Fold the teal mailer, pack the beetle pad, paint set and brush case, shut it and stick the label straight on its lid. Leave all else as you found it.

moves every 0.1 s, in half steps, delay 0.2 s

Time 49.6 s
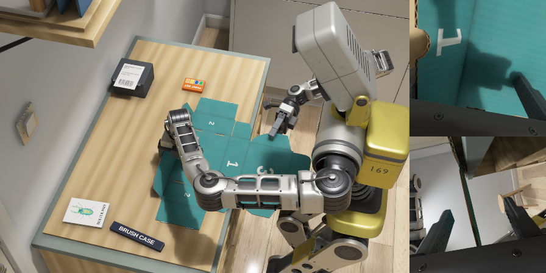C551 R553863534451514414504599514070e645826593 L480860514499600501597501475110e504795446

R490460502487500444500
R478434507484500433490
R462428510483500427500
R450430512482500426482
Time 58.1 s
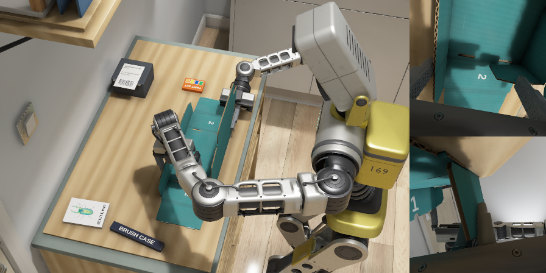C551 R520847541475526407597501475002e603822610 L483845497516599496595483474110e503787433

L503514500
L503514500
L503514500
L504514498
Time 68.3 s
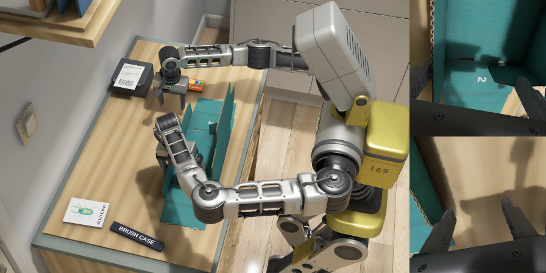C551 R473854569500600500402500521064e545804583 L484848497518598495595481474110e503788433

R552500458
R533500441
R518500431
R499502431
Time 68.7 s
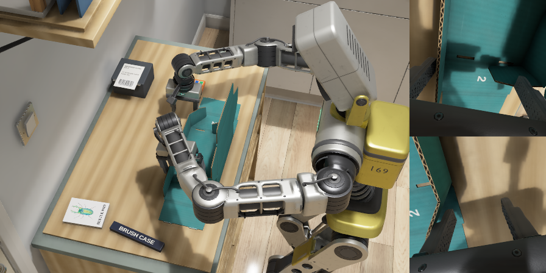C551 R485854560499600500402499521064e551809588 L485848497518598495595481474110e503789433

R487500439500500500466
R487500451
R493500465498500499460
R497500485498500499477
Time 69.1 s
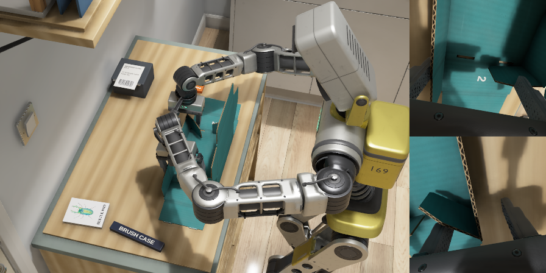C551 R484854548499600500402499521047e547810581 L485848497518598495595481474110e503789433

R501500496
hold
hold
R499500502
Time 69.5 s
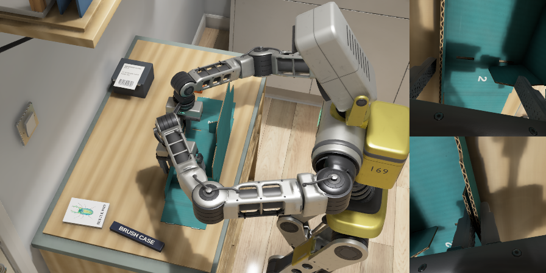C551 R484854545500600500402500521009e546810580 L485848497519598495595481474110e503789433

R500498500502500501535
R504490501
R508474499500500500521
R511436502e497466519
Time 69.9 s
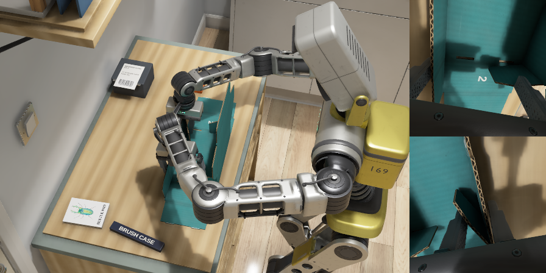C551 R484854545500600500402500521044e546810580 L485848497519598495595481474110e503789433

R515410507499492502500e497434534
R523434522499460502500e511438549
R531474537497426503500
R534492543497412503500
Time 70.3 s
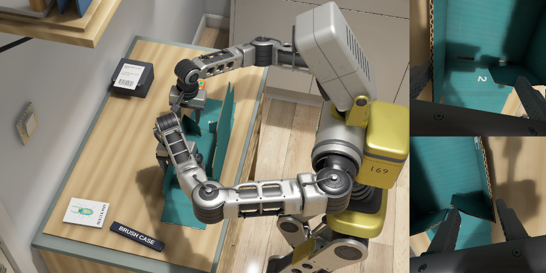C551 R489839548499600500400499501050e547799587 L485848497519598495595481474110e503789433

R534492543497410503500
R533494542497408503500
R531494543496408505500
R531492543496408505500
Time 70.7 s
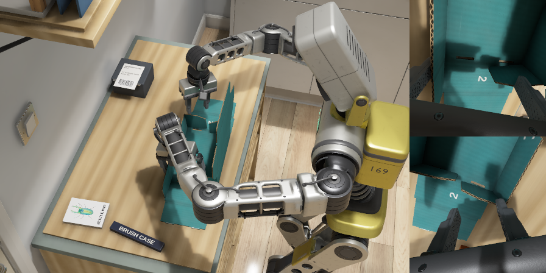C551 R496837557497600496421495439050e555798598 L485848497519598495595481474110e503789433

R535498549497412503500
R535518567499424504500
R533540581497442503500
R525566585499466502500
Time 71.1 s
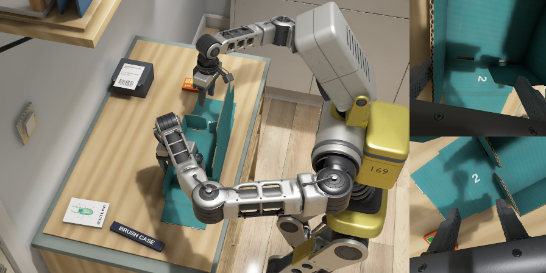C551 R503838567497600492465492407050e566798606 L485848497519598495595481474110e503789433

R515582574
R509580545
R503564518
R499536502e503504500
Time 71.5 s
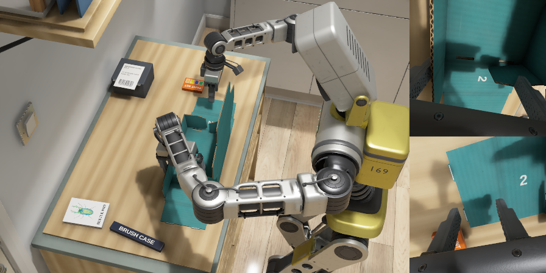C551 R507855582498600491479491403050e576803611 L485848497519598495595481474110e503789433

hold
hold
hold
R498506499 L501512498500500503495
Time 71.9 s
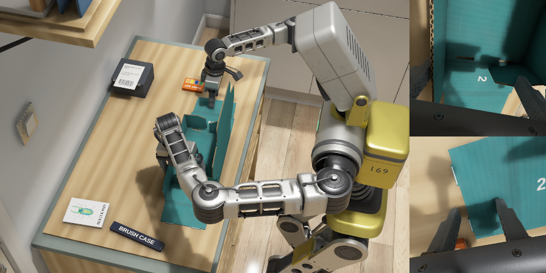C551 R507858582498600491479491403050e576803611 L485848497519598495595481474110e503789433

R498512496 L504514498
R498514493
R497512492
R496506489
R496504483
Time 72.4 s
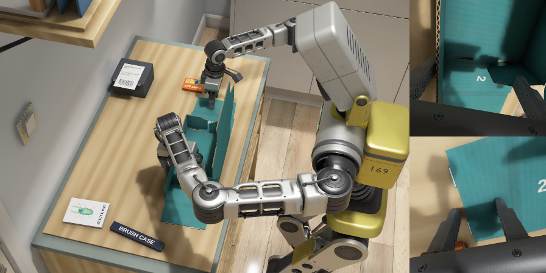C551 R507860581498600492479491403050e576804611 L485848497519598495595480474106e503789433

R494504479
R496504480
hold
hold
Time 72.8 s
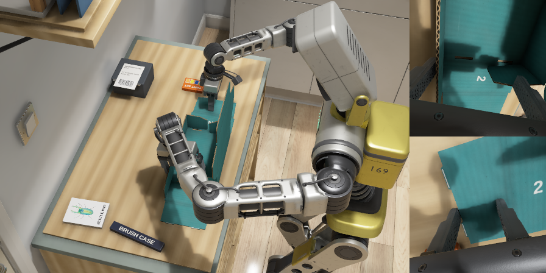C551 R506860579498600493478493403051e574804610 L485848497519598495595480474106e503789433

R497502485
R496500483
R496498483494498500500
R496494483
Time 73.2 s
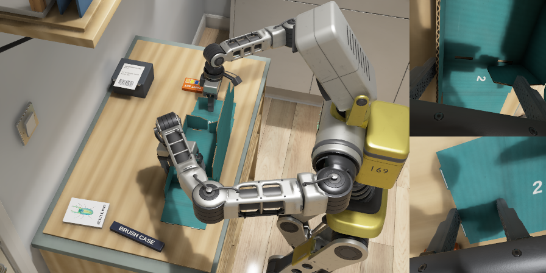C551 R506860579498600493478493403052e574804610 L485848497519598495595480474106e503789433

R497490485492498501500
R499486486490498502500
R499480486487500502500
R499476483486500504500
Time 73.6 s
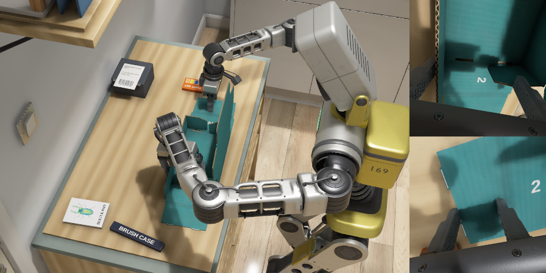C551 R506858578498600491479490403052e574804610 L485848496519598495595480474106e503789433

R496470480485498503500
R495464475483498501500
R493452462485500503500
R492440451487500502500 L500514500
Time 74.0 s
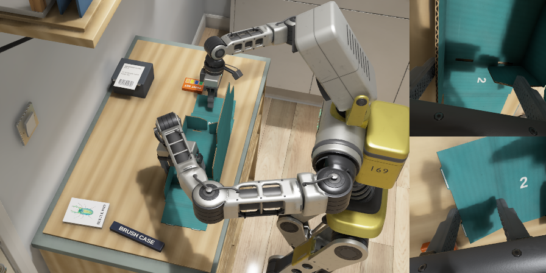C551 R506852577496598483479482404052e576803611 L485848496519598494595480474106e503789433

R489442446503498500500
R491450450520498496500
R491454455534500495500
R493456465535500493500
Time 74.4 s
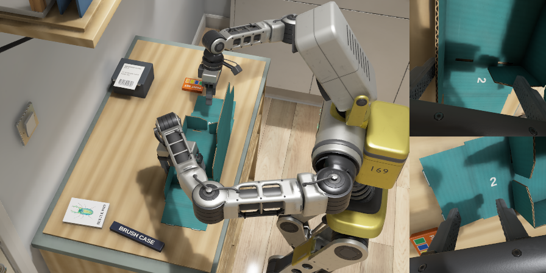C551 R504840567497599486480486403050e568799608 L485848496519598495595480474105e503789433

R501456508510500498500
R510462564482500503460
R523506617459500507460
R525556636448500508464
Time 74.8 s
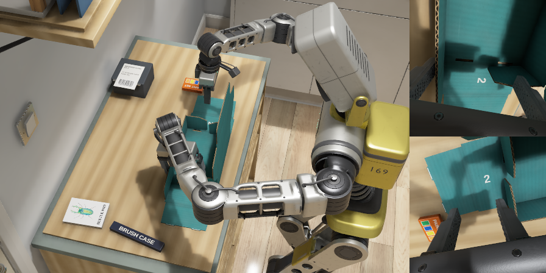C551 R504831569498600494479494402036e566795607 L485848496519598495595480474106e503789433

R521586608447500510500e599530538
R510594559454500510500e561530515
R503592521469500508500
R500580503483500504500
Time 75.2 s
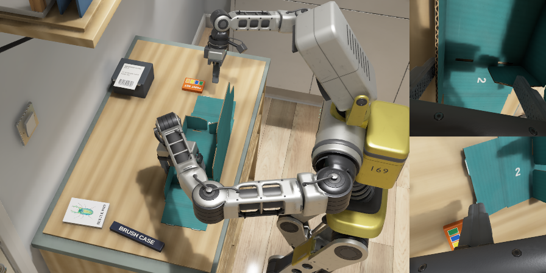C551 R509846591491591459481458411000e586801615 L485848496519598495595480474106e503789433

R498548496492500501500
R498516499497500500500
hold
hold
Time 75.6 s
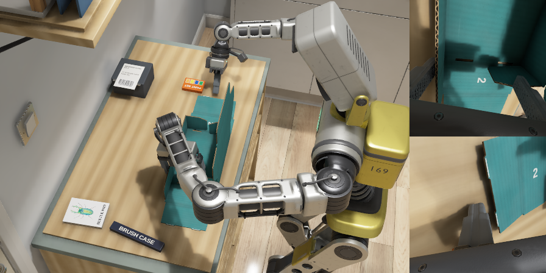C551 R509857591489586451482450415000e587805614 L485848496519598495595480474106e503789433

R497508492 L500516500
R495514485 L500518500
R494512479
R494504476
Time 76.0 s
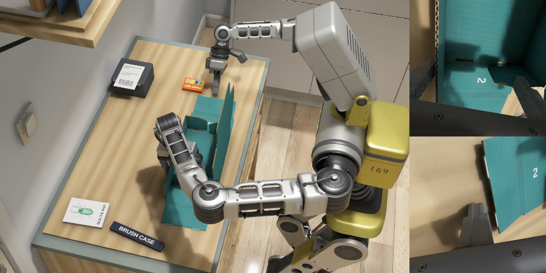C551 R508859589489586451482450415000e586806614 L485848496519598495595480474106e503789433

R495498475
R495492475
R494470474503498500500
R492448464506498500500
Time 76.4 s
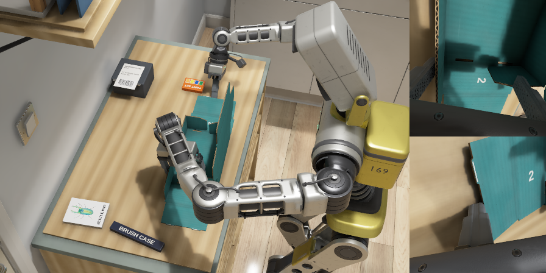C551 R508858586489587452482451415000e586807614 L485848496519598494594480474106e503789434

R491432452507500498500
R491424450507500498500
R489426443
R487436436e465480491
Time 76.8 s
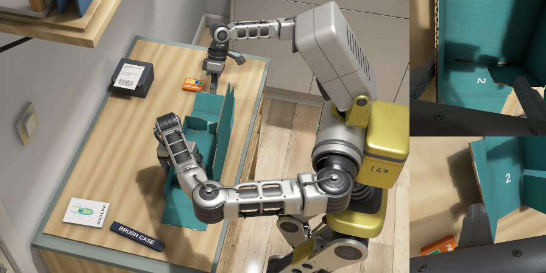C551 R506845578490589456482455412000e582803613 L485848496520598495594480474106e503789434

R489462443497500500500
R489488451492500501540
R487508441486500501540
R485516426483500504540
